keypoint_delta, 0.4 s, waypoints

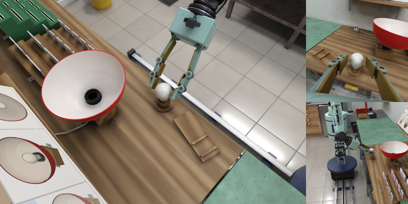R 2 579 389, -46 57 -67, -82 1 57, 72. Camera 670, -6 86 50, 100 7 0

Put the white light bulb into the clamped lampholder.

R476459462551580578538564554
